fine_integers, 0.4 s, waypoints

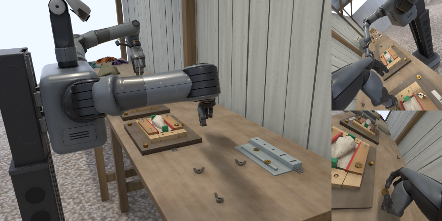R 565 59 71, 0 0 -100, 46 89 0, 5, tips 17 32 107, 25 62 109, 6 44 66, -13 42 59. L 416 539 242, 1 0 -100, 0 100 0, 71, tips 16 -3 123, 27 -90 125, 6 -90 125, -13 -40 66. Base. Camera 23 -981 542, 32 89 -32, 93 -36 -6
56465,5910,7116,7362,30505,-24,498,1692,3189,10709,2537,6248,10883,560,4425,6612,-1342,4181,5879,41609,53859,24214,-46,31363,10,7067,1648,-302,12345,2749,-8990,12505,560,-9048,12467,-1308,-3989,6643,0,0,0

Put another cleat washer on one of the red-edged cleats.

52649,14826,8604,5750,30883,11,0,1792,3589,10609,2537,5958,10710,560,4424,6507,-1340,4181,5847,41600,53885,24190,-47,31362,-1,7114,1637,-302,12340,2766,-8968,12507,560,-8986,12510,-1328,-4030,6596,-2,0,3
